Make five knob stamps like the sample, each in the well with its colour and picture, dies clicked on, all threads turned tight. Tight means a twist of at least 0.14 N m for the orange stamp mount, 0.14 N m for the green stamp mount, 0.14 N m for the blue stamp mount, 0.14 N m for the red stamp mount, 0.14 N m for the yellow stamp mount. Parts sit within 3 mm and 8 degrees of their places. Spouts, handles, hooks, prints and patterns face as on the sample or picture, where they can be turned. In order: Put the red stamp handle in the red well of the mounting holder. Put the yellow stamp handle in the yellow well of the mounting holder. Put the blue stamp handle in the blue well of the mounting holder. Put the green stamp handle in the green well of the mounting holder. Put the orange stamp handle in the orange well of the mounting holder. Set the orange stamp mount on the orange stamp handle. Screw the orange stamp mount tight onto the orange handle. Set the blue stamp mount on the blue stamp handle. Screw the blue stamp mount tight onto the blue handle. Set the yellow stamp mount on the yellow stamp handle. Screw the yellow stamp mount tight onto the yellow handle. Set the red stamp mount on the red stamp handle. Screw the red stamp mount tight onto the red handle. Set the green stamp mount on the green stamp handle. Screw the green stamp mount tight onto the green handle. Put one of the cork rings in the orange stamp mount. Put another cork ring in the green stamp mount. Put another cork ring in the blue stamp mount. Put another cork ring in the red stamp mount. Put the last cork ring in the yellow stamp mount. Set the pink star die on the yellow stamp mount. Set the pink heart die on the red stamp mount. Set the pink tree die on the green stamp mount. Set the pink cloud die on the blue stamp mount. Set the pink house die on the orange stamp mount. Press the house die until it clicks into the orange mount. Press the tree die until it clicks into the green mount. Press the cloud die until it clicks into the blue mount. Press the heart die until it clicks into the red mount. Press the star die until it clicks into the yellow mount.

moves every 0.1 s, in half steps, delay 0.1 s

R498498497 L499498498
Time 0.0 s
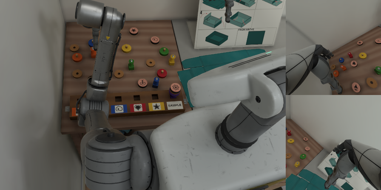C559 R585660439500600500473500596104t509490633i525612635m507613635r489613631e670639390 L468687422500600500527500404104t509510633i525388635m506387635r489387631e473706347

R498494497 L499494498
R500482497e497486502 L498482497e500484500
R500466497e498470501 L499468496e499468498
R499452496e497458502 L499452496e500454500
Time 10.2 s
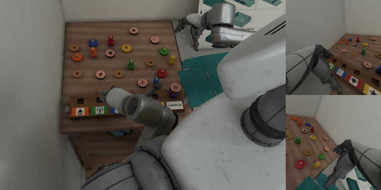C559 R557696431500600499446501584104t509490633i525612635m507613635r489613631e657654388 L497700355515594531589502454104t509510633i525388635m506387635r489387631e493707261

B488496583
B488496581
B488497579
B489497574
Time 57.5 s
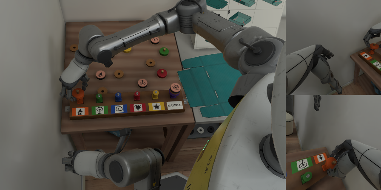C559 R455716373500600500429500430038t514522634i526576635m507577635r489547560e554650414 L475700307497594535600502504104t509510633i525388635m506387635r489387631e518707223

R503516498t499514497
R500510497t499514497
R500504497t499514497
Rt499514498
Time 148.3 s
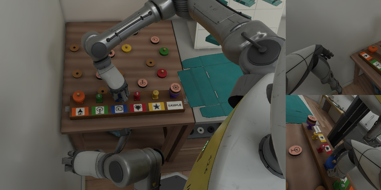C559 R493720377501600500553500415039t514523634i526578636m506578635r489544570e553634420 L475700307497594535600502504104t509510633i525388635m506387635r489387631e518707223

R503498498500606503500t502526493r500500497
R503498498498606501500t502527492i498484496m500485495r500500497
R502498499498606501500t502527492r500500497
R502498499501602502500t502527492r500500497
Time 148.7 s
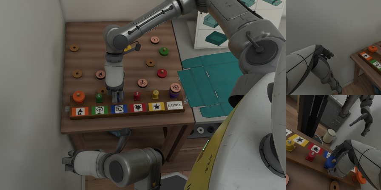C559 R493720377501600500481501402037t514525634i527578635m507578635r489544566e571631424 L475700307497594535600502504104t509510633i525388635m506387635r489387631e518707223

R505498496500598503500t502527492m500486496r500501497e587512500
R503498495500594503500t502527492r500501497e597552487
R503498495500594503500t502527492
R502498493501598504500t502527492r500501498
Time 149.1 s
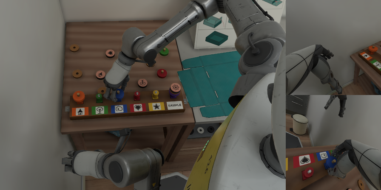C559 R493720377502600500423501436037t514525634i527577635m507578635r489545562e589639422 L475700307497594535600502504104t509510633i525388635m506387635r489387631e518707223

R502498493502604503500t502527492
R499496496502608503500t503528492i497486497r499501499
R499498498502610503500t503528492i497487497m499485495r499501499
R500498503504610502500t503526493i497491498
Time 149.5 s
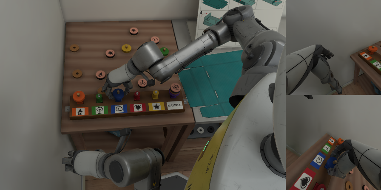C559 R493720376501600499400501493036t514524634i527574635m508579636r489546561e599659412 L475699307497594535600502504104t509510633i525388635m506387635r489387631e518707223

R500500503503610500500t502523494i498494499m498486496
R501500504503610498500t502518495i498496499m499488496
R502500503503606498500t502515497i498496499m499489497e426596393
R504500502503584498500t501513497i498497499m499488496
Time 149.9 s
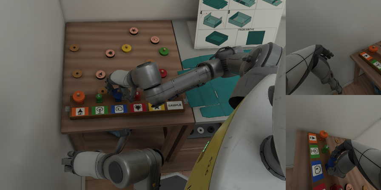C559 R493720376499600499430500571035t515526634i527574635m508580636r488546560e591689385 L475700306497594535600502504104t509510633i525388635m506387635r489387631e518707223

R503498498503554498500t502517496i498493498m499486496
R502498496503526498500t503525493i498489497m498483494
Rt503527492i498486497
Rt503528492
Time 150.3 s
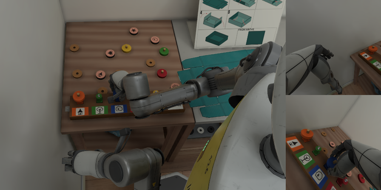C559 R493720377499600500457500590037t514524634i527576635m507579636r488546560e586694378 L475700307497594535600502504104t509510633i525388635m506387635r489387631e518707223

Rt503528492
R503498498500500500500t503524493i498489497m500485495
Rt501510498i499496499m500494498
Rt500499500i500501500m500500501
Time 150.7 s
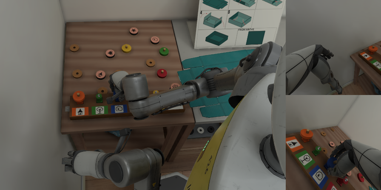C559 R493720377499600500458499591038t514524634i527576635m507580636r488546560e585695377 L475700307497594535600502504104t509510633i525388635m506387635r489387631e518707223

R502496499m500501500
Rt500499500i500501500
R500496497i500501500m500500499
R500494497t500498500i500502500m500502500
R500486497t499494500i499507500m500506500r500499502
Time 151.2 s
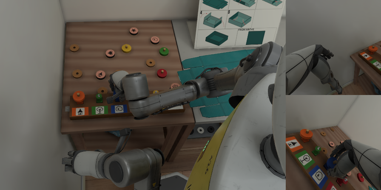C559 R493719377500600500458500591041t514522634i527578635m506581636r488546560e585695377 L475700307497594535600502504104t509510633i525388635m506387635r489387631e518707223

R502474499t499491500i499510500m500509500r500499506e490494510
R503466513500494500500t498490500i499511500m500510500
R502466534500488500500t499491500i499509500m500508500r501499506
R505478565500484500500m500504500r501499505
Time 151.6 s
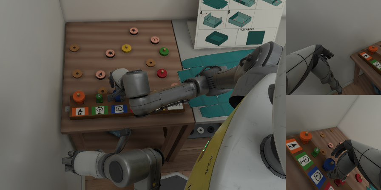C559 R493715378500600500457500590059t513514634i526588636m507590636r488545565e584693379 L475700307497594535600502504104t509510633i525388635m506387635r489387631e518707223

R508494591500482500500m500501500r501499505e547456560
R511508604500482500500r500499503e556448561
R510514607500482500500e555448553
R512518605501484502500e550450544
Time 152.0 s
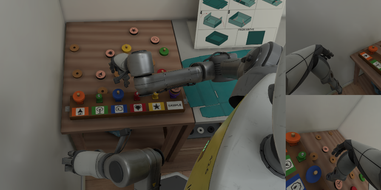C559 R494714395500600500446500584069t512508634i525593636m507594636r490544571e592685390 L475700307497594535600502504104t509510633i525388635m506387635r489387631e518707223

R512520605501484502500
R509520605501484502500
R509520605501482502500
R510520607501482502500
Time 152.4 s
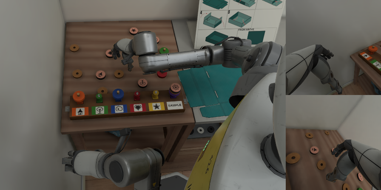C559 R496718417501600500437500577069t512508634i525593636m507594636r489543571e601675399 L475700307497594535600502504104t509510633i525388635m506387635r489387631e518707223

R512522605501484502500
R510522599501484502500
R508524588501484502500e498464527
R508522568501484502500
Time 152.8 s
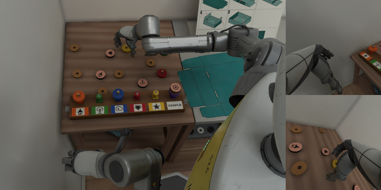C559 R498723438500600500427500569069t512508634i525593636m507594636r489543571e604667405 L475700307497594535600502504104t509510633i525388635m506387635r489387631e518707223

R507520548501484502500
R504514525501488502500
hold
R502498499
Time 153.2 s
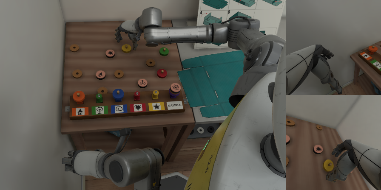C559 R499727450500600500420500561069t512508634i525593636m507594636r489543571e603662409 L475700307497594535600502504104t509510633i525388635m506387635r489387631e518707223

hold
Ri500499500m500499500
R500512497t501504500i500496500m500495500
R500530497t501507500i500492500m500492500
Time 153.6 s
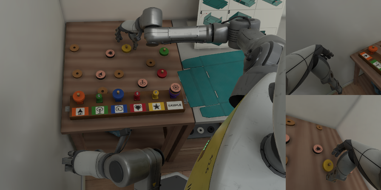C559 R499727450500600500420499560069t512508634i525593636m507593636r489543571e603662409 L475700307497594535600502504104t509510633i525388635m506387635r489387631e518707223

R500538497t502510500i500490500m500490500
R500532497t502511500i500489500m500489500
R500520497t502510500i500493500m500494499
Rt501508500i500495500m500494499
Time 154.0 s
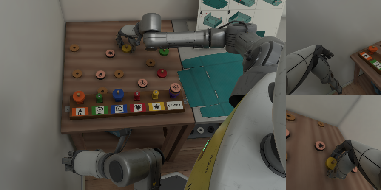C559 R499735450500600500420499560044t513520634i525579636m507580636r489543571e602666406 L475700307497594535600502504104t509510633i525388635m506387635r489387631e518707223

Rt501503500i500496500m500496500
Rt500500499i500499500m500499500
R500492500t500506499i500497499m500498499r500500499
R502482496t501512498i499495499m500496499r500500497
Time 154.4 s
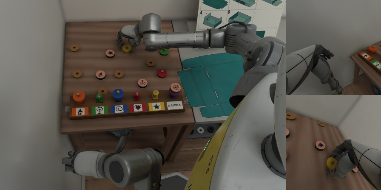C559 R499735450500600500420500560042t514520634i526577636m507578635r489543571e601666407 L475700307497594535600502504104t509510633i525388635m506387635r489387631e518707223

R506470485501488502500t501515497i499494498m500495498
R515466468501472502500t501513498i499494499r500500497
R526464449500462500500t501514498i499492499m500492498r500500497
R532466434500460500500t501513498r500500497
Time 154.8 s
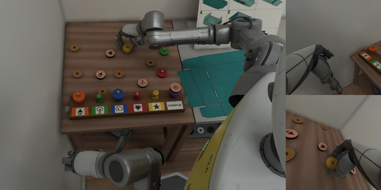C559 R501730446499600501413499550039t514523634i525577635m507578635r489544568e605661408 L475700307497594535600502504104t509510633i525388635m506387635r489387631e518707223

R536468426500460500500t501514498r500500497
R538470422499460498500t501514497m500494498r500501497
R538470422499460498500t501515497r500501497
R536472420499460498500t501515497r500501497
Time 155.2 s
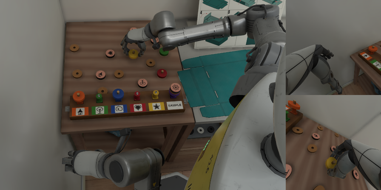C559 R509723429499600501402499520039t514522634i525576636m507577635r489544563e617646412 L475700307497594535600502504104t509510633i525388635m506387635r489387631e518707223

R536474420497460500500t501514497r500501498
R538474419497460500500t500514497
R539472421499460498500t500514497r500502499
R539472421499460498500t500514497
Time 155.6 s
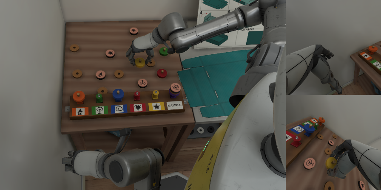C559 R516718414499600501400499492039t514522634i525576636m507577635r489546561e622633415 L475700307497594535600502504104t509510633i525388635m506387635r489387631e518707223

R538472422499460498500t500514497m500494499
R536472420497460500500t500514497
R536472420497460500500t500514497
R538474422499460498500t500514497
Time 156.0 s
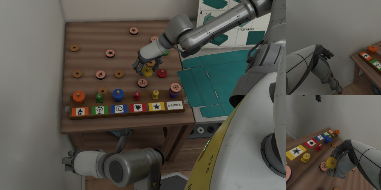C559 R523713400499600501405500468039t514522634i525577636m507577635r489547560e623623416 L475700307497594535600502504104t509510633i525388635m506387635r489387631e518707223

R537478425499460498500t500514497
R534482430499460498500t500514497
R525490442499460498500t500514497
R519498457499460498500t500514497
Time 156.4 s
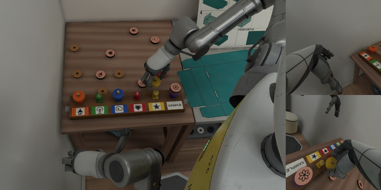C559 R530709386499600501418500443039t514522634i525577636m507577635r489547560e622613418 L475700307497594535600502504104t509510633i525388635m506387635r489387631e518707223

R512500473499472498500t500514497i500493498
Rt500514497
Rt500514497
Rt500514497i499493499
